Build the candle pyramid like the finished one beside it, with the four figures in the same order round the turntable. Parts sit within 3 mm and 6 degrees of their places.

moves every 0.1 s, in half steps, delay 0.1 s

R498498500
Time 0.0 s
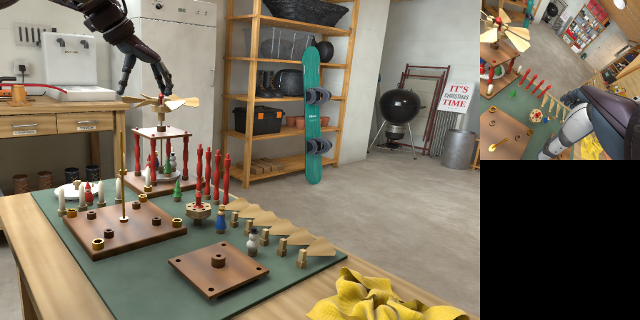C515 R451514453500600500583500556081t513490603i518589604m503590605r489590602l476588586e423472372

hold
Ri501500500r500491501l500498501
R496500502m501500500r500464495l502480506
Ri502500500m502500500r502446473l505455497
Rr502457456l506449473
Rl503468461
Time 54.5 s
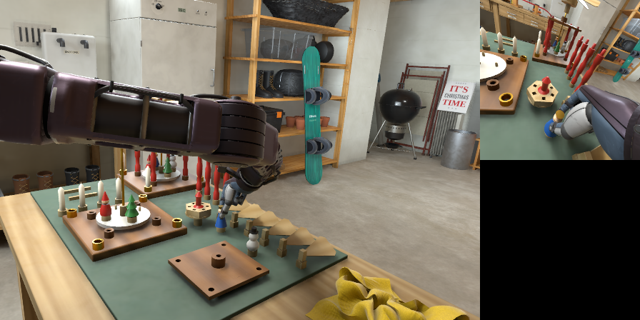C515 R497581457467594493480501598003t513527605i513549606m506537556r492535550l482534545e501519377

R489396505500478500500m500500499r500500499e503456508
R481386508500472500500e498450516
R469386514500468500500i502491497e491454527
R446404524500466500500e485460542
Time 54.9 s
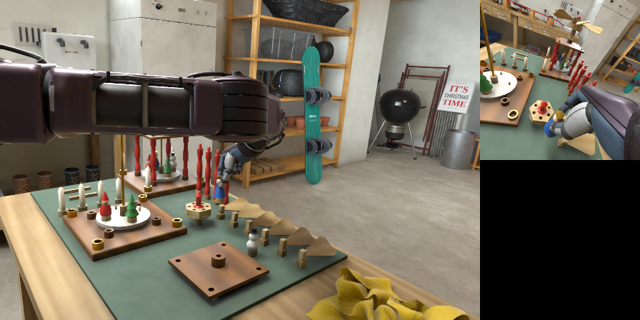C515 R492558459469594487461500592003t513527605i514549606m506537555r492535549l482534545e501510380

R425430535500466500500
R406470541498466500500
R396508542498466500500
R391534534500466500500
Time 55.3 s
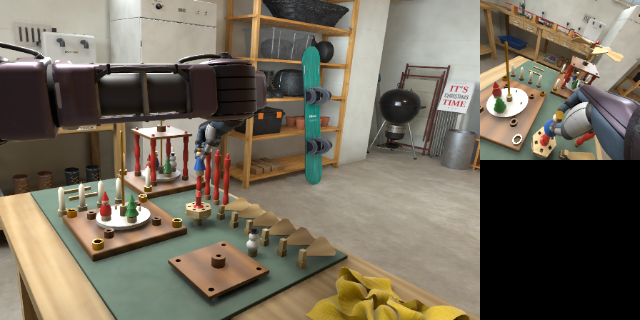C515 R474554467473594479440501580003t513527605i514549606m506537555r492535549l482534545e496507392

R388540525500466500500e464518556
R386540511500466500500e467514548
R385540497500466500500e470514540
R388540484500468500500
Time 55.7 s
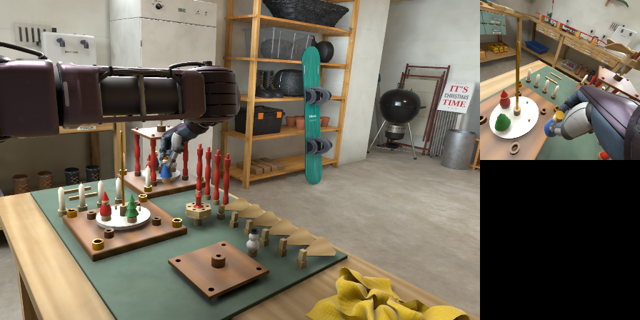C515 R454562469479594473424501565003t513527605i514549606m506537555r492535549l482534545e489510402

R391538476500470500500
R401538475500474500500
R417538477502478500500
R440536483500486500500
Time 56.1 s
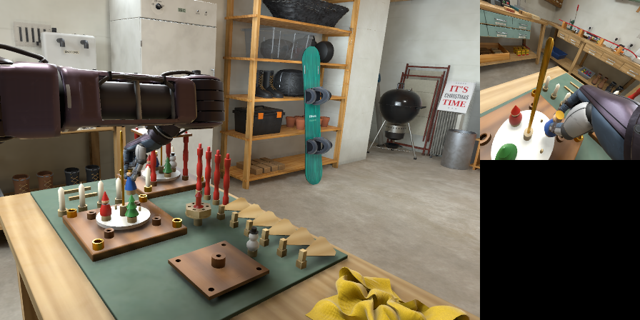C515 R433571464485594470413501549003t513527605i514549606m506537555r492535549l482534545e485515407

R460532488500490500500e485514514
R479520494e492506505
Re498502500
R498500498t502509497i500493497l500500499
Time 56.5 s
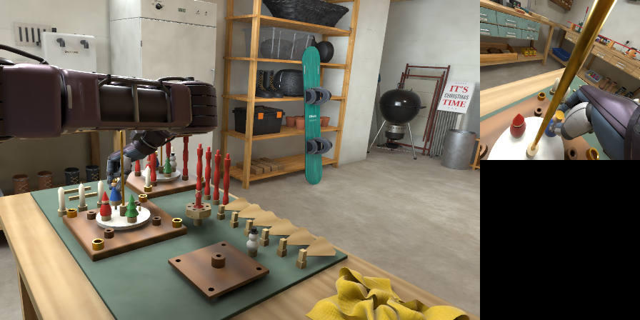C515 R430574463486594469411501546003t513527605i514549606m506537555r492535549l482534545e483517409

hold
hold
hold
R496500500
